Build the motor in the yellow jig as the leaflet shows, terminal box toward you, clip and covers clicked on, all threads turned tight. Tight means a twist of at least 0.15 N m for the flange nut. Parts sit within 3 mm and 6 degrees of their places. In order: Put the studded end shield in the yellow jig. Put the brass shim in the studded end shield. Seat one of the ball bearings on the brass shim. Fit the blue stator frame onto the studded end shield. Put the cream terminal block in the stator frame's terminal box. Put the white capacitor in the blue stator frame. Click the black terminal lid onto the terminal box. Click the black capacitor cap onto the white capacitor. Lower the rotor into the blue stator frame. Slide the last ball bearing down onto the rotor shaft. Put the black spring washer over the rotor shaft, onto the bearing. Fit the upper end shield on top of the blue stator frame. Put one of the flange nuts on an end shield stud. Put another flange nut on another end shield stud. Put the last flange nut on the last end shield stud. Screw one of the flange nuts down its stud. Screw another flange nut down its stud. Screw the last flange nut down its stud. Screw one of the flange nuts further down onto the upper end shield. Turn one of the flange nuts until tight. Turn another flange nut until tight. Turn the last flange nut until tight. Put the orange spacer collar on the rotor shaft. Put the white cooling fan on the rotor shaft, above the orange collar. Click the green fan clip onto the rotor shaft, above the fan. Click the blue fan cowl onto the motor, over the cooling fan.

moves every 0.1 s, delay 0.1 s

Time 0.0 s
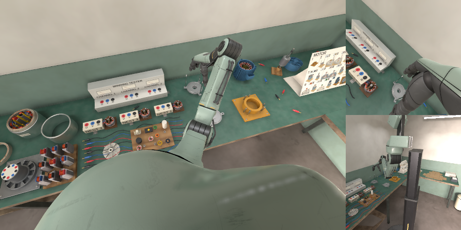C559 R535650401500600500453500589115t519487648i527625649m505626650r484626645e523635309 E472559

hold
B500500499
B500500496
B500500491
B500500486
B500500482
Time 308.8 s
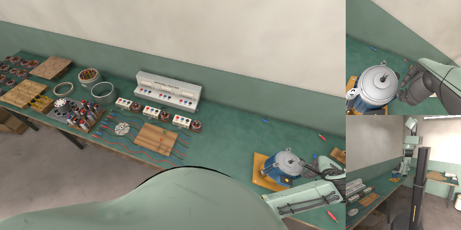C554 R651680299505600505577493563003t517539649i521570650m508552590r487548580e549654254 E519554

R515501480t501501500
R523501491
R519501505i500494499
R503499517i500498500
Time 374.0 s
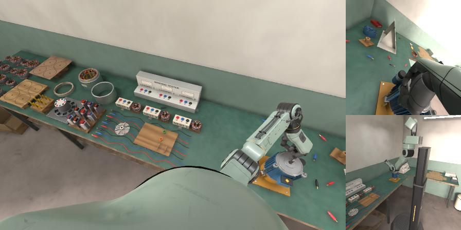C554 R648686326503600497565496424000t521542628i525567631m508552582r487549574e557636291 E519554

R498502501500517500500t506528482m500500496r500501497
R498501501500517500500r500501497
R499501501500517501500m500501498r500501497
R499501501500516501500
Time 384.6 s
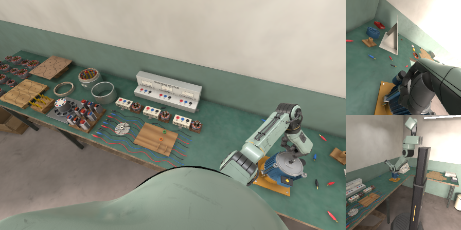C554 R648686326503600497569496427000t520543628i525567630m508552578r487549570e557636290 E519554

R499503500500510501500
Rm500501499r500502499
hold
hold
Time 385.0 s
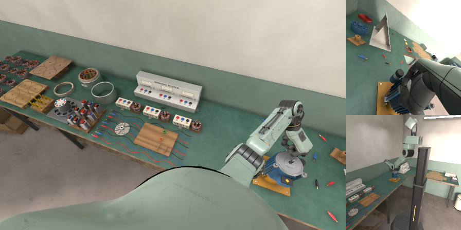C554 R647686326503600496556496417000t520543628i525567630m508554577r487550568e561631294 E519554

R499502500t504516492i503485491
R499501500t500499500i500499500m500499501r500499500
R499500500i500501500
Rt500499500
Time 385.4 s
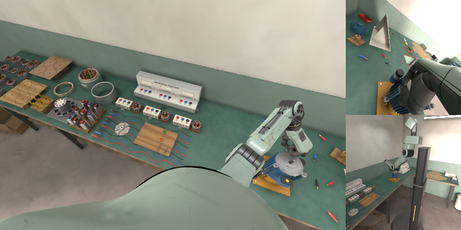C554 R647685326502600496556496418000t520542628i525567631m508553577r487551567e561631294 E519554

R498500500t500499500i500501500
R498499499t500498500i500501500
R496498498t500495500i499505500r500499501
R494497496t501497500i499507499m500499506r500498506
R494497496t502498501i499505500m500500507r500497507
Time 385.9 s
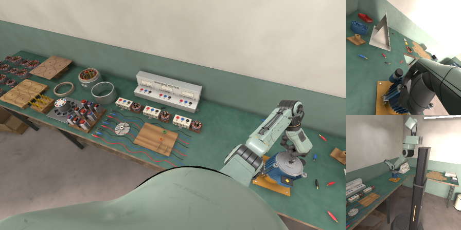C554 R646685325502600496557496418002t520540628i524570631m508553577r487551568e560632293 E519554

R495498496m500500507r500498507
R497499498t501500500m500500507r500500506
Ri500499500r500501505
Rr500500503
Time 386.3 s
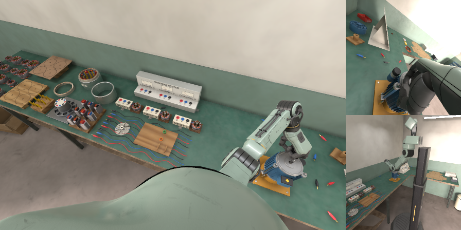C554 R644684324502600497557496418006t522538629i524575631m508552585r487548576e558635292 E519554

R500500499m500500502r500500503
R500500499500498500500r500501502
R501500500500489500500r500501502
R502500501500480500500
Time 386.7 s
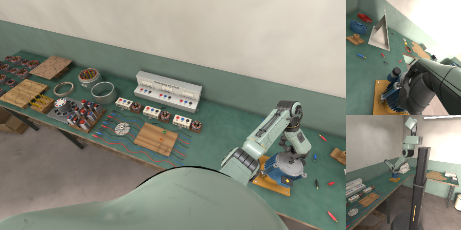C554 R644684324502600496558496418005t522538628i524574631m508552589r487547579e558635291 E519554

R503501500500475500500
R504502499501472500500
R504501500501470500500
R503500501501471500500r500500499
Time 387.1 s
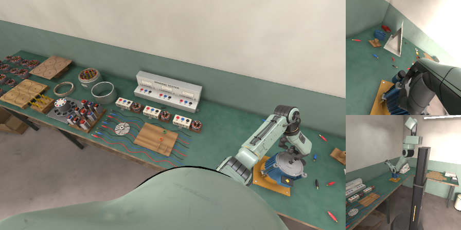C554 R645684325503600497582495443005t522538628i524574631m508552589r487549581e552643285 E519554

R502500501501471500500
R502500502501471500500
R503500501501472499500
R504500501501472499500
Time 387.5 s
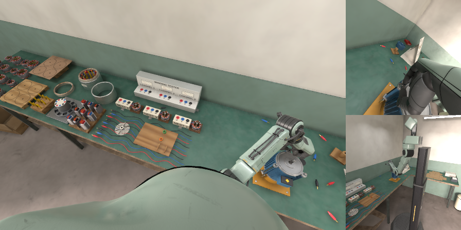C554 R646684325504600499599496484005t522538628i524574631m508552590r487549580e547650276 E519554

R504501501501471500500
R503501501501472500500
R502503501501476500500
R502504501500481500500
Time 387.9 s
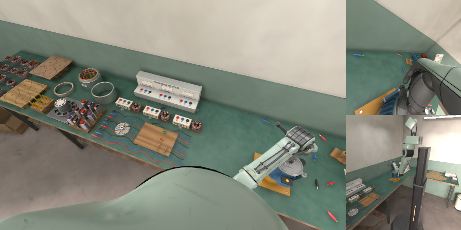C554 R648685326504600501596496527005t522538628i524574631m508552590r487549580e547652270 E519554

R501503500500489500500
R501501500t501500500
hold
Rt500500501
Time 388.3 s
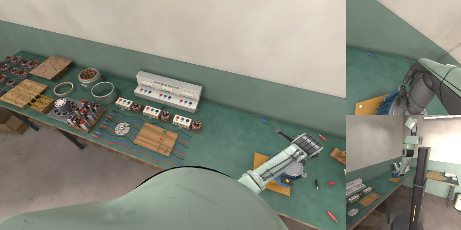C554 R648686326504600501590496544005t522539628i524574631m508552590r487549580e548652268 E519554

Ri500499500
Rt500504500i501495500
Rt500505500
R500500500501500500500i501495500
R500500500t500498500i500495500
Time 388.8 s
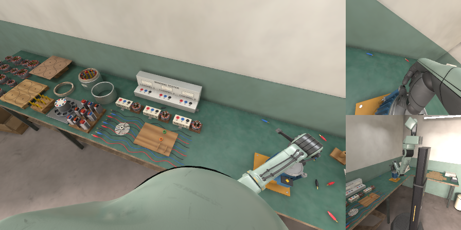C554 R648686327504600502590496544001t522541629i525570631m508552590r487549580e548652268 E519554

Ri500495500
Rt500503498i500497498
R500501500500506501500t502517492i503487491m500500497r500500497
R499501499500513500500t503527485i505479484m500499496r500500496
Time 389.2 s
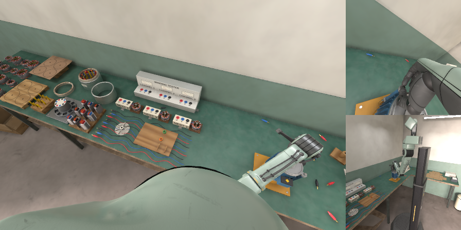C554 R648686326504600502590495543000t522541628i525566630m508552589r487549580e548652267 E519554

R499501500500517500500t505530482i506475481
R499501500500517500500t505530481i506473480m500500496r500500497
R499502500499517500500i506473479m500500496r500500497
R500502499499517500500t507530480m500500496r500500497
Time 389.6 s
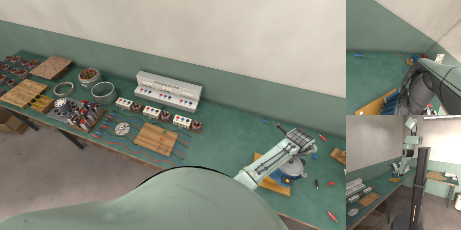C554 R648686326504600502598495519000t520543629i525566631m508552584r487549575e547652270 E519554

R499502499500517500500m500500496r500500497
R499502499500517500500m500500496r500501497
R499502500499517501500
R499502500499517501500m500501497r500501497
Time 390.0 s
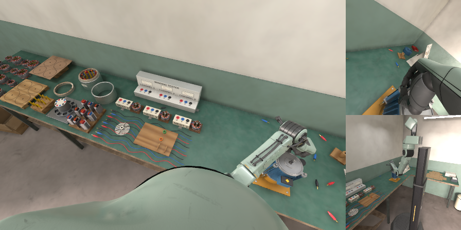C554 R648686326505600500600495493000t520543629i525566631m508552579r487549571e547651274 E519554

R499502500500517500500
R499502500500516500500
R499502500500511500500m500502499r500501498
hold
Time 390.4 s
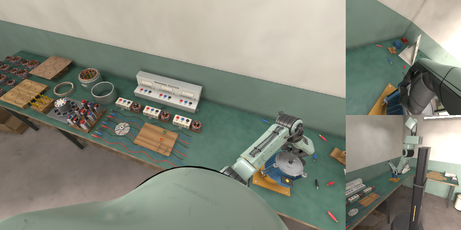C554 R648686326505600499595495469000t520543629i525566631m508553577r487550569e549648279 E519554

hold
R500500500500500500500
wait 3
R499501500499500501500t508527482i505475482r500501500
R499502500t504513493i502488493
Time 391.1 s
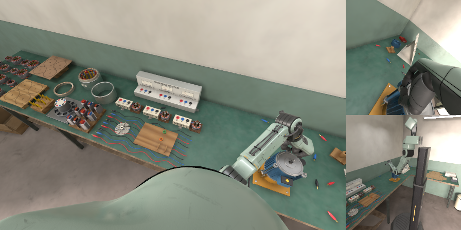C554 R648686326505600499594495467000t520543629i525566631m508554576r487551567e549647280 E519554

R499502500499499501500t500499500i500499500r500499500
Ri500501500r500499500
R498501499
R498500498t500499500i500501500
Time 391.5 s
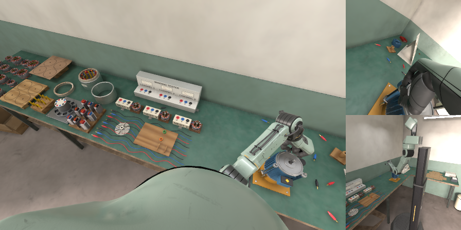C554 R648686326504600498595496468000t520542629i525567631m508554576r487551567e550647280 E519554

R498499495t500498500i500502500
R497498493t500494500i499506499m500499502r500500502
R497497493t501496500i499507499m500499506r500499506
R498498494t502499500i499505500m500500507r500497508
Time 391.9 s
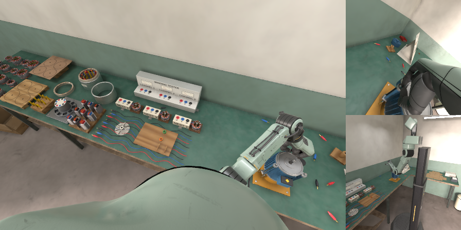C554 R647685324503600498595496468003t520540629i525570631m508554576r487551568e549648279 E519554

Ri500501500m500500507r500498508
R500500499i500499500m499500506r500499506
Rm499499505
Rm500499504r500500502
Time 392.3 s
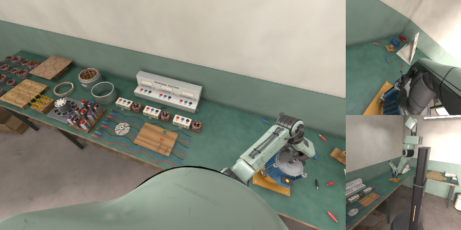C554 R646685323504600498595496468006t522538629i524575631m508553585r487548577e548649278 E519554

R500499501500499500500
R501498503500493500500r500500501
R502498504501486500500
R502499505501481500500
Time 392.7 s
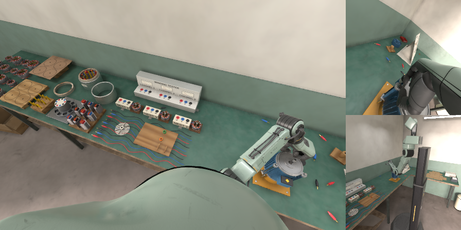C554 R647684323504600498596496473005t522539629i524574630m508552589r487548579e548649277 E519554

R503500505501479500500
R502503504501482500500
R502504504501487499500
R501503502500493499500
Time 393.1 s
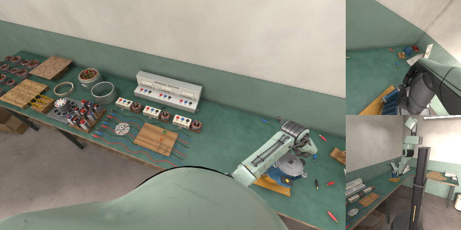C554 R648685326504600500600496501005t522539629i524574630m508552589r487548579e547651273 E519554

hold
hold
hold
R500500500t500503500i500497500
Rt500504500i500495500
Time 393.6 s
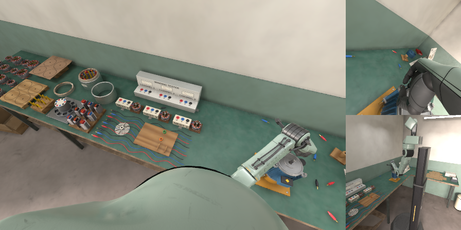C554 R648685326505600500600495507005t522539629i524574630m508552589r487548579e547651272 E519554

Rt500504500
Rt501500500i501495500
Rt501498500i501495500
Ri500495500
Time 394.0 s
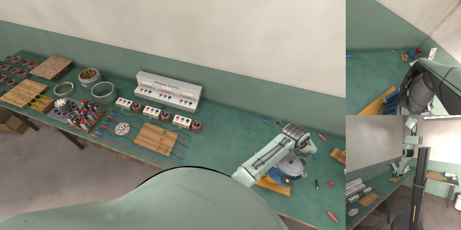C554 R648685326505600500600495507000t522541629i525568631m508552589r487548579e547651272 E519554

Rt501506497i501495497
R499501500500499501500t502517492i503487491m500500497r500501497
Rt503525485i505479484m500500496r500500496
Rt504529482i506474480
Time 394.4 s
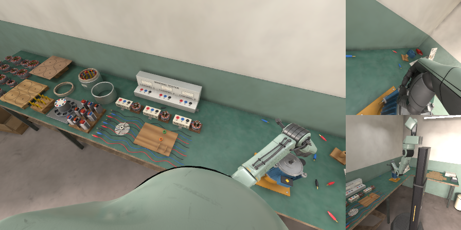C554 R648686326504600500600496508000t523542628i526567631m508552588r487549578e547651272 E519554

R500500501500502500500m500500496r500500497
R500501500500508499500t505530481i506472479m500500496r500500497
R499502500500514499500m500500496r500500497
R499502500500516500500m500500496r500501497
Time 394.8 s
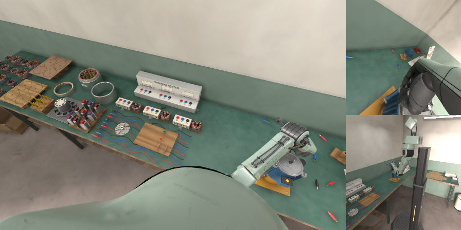C554 R648685326505600500600495500000t521543629i525567631m508553582r487548574e547651273 E519554

R500503500500517500500i507472477m500500496r500501497
R499503500500517500500
R499503500500516500500t508529480i506473478m500501497r500501497
R500503500499510501500
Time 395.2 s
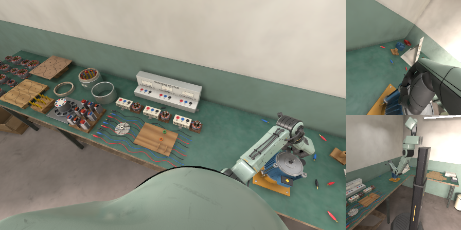C554 R648685326505600500597495475000t520544629i525567631m508553578r487549570e548649277 E519554

R500503500499504501500
R500503500500501500500m500501499r500502499
hold
R500503500500501500500
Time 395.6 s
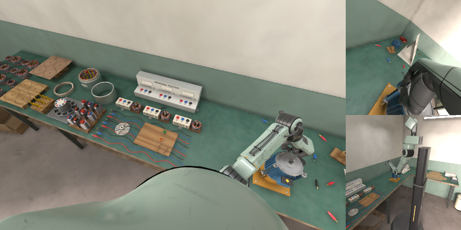C554 R648685326505600499595495469000t520544629i525567631m508554576r487551568e549647280 E519554

R500503500500507500500
R499503500500514501500
R499503500500517501500
R499503500500517500500
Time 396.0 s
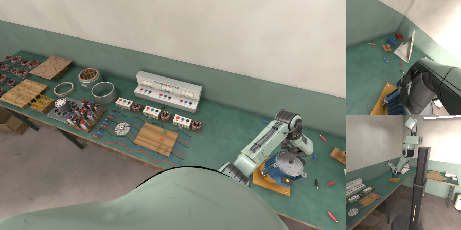C554 R648685326504600499590496456000t520544629i525567631m508554576r487552568e551646282 E519554

R499503500499517500500
R499503500499516501500
R499503500500510501500
R500503500500504500500
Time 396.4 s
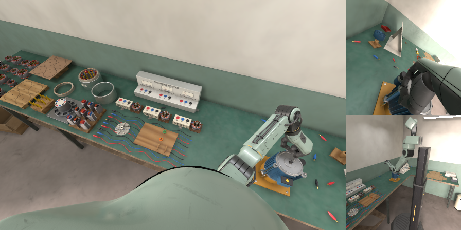C554 R648685326504600497577496436000t520544629i525567631m508554576r487552568e555640287 E519554

hold
hold
R500505500t509528481i506474480
R500506500500501501500t508526483i505476482
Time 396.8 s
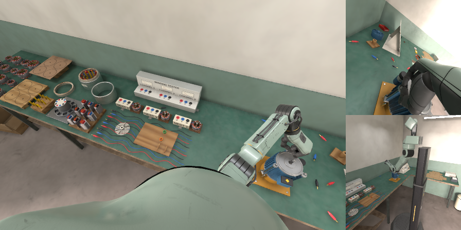C554 R648685326504600497576495435000t520544629i525567631m508554576r487552568e555639288 E519554

R500506500500505501500t509525484i505477483
R500506500500511501500t508524485i505478484
R500506500500513501500t508523486i505479485
R500506501499513501500i505479486
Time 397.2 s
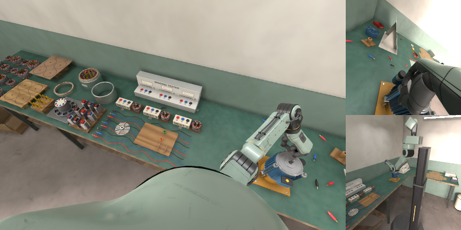C554 R648686326503600497568496427000t521543628i525567631m508554576r487552568e557637290 E519554

R500506501499508501500t508522487i505480486
hold
hold
Rt507520489i504482488
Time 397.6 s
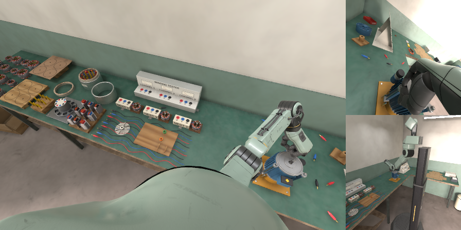C554 R648686326503600496561496421000t521543628i525567631m508554576r487552568e560633293 E519554

Rt507516492i503486491r499500499
Rt506513494i502488493
R500505500500501500500t506511495i502490494
R500505500500506500500t505510496i502491496
R499505501500511500500t505509496i502492496
R499504501500513501500i501493497
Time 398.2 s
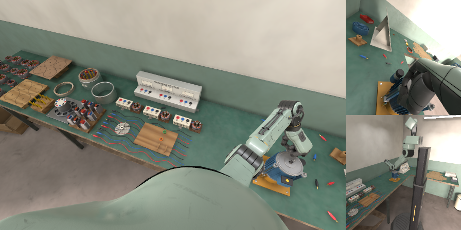C554 R648686326503600497556496417000t523543628i525566630m508554576r486552567e561632294 E519554

R500504501500513501500t503508497
R500504501500508500500
R499504500500503500500t502507497i501494497
hold
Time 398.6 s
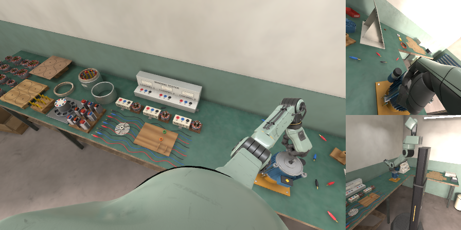C554 R647686326502600496543496410000t524543628i525567630m508554576r486552567e565625297 E519554

hold
R500503500t501505498i500495498
R500503501499500501500t500502500i500498500
R500502501t500499500i501500500
Ri500501500
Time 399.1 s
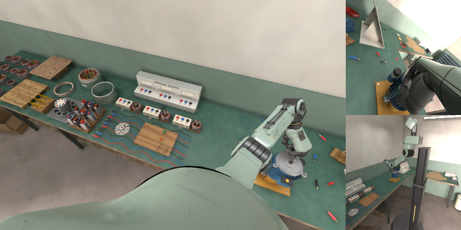C554 R647686326502600496543496410000t524543628i525567630m508554576r486552567e565624298 E519554

R499501500t500498500
R498499499i499501500
R495498498t501497500i500503500
R493497497t501497500i500504500
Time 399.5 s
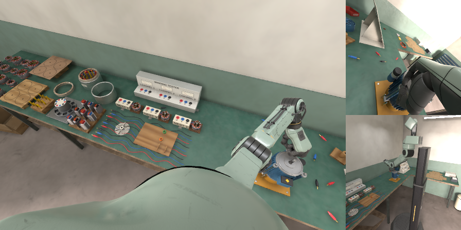C554 R647686326501600496543496410001t524541628i525568631m508554576r486552567e564625297 E519554

R493497497t500498500i500504499
R494499497t499500500i499504500m500499504r500498504
R497500498m500499506r500498506
Rt499501500i500501500m500498509r501497508
